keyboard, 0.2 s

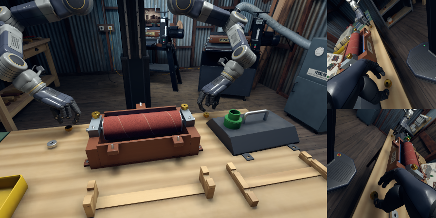R -363 349 548, -1 100 0, 100 1 9, 36, tips 15 21 125, 24 72 125, 6 72 125, -10 40 66, -21 39 59. L 194 349 650, 1 100 0, 96 -1 28, 36, tips 15 -21 124, 24 -73 125, 6 -72 125, -10 -40 66, -22 -39 59. Base. Camera 397, 0 48 88, 100 0 0

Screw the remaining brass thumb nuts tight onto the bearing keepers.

R> a1 s1 L> a1 s1
